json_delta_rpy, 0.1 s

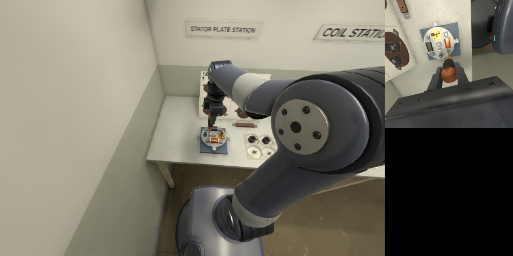R 418 109 1084, -1 0 -100, -99 -15 1, 31. Base. Head 6 53. Camera 15 161 1531, 60 6 -79, 10 -100 0

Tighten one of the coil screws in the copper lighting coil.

{"arm": {"rotation": {"roll": 0.0, "pitch": 0.0, "yaw": 12.4}, "grip": 0.00}}
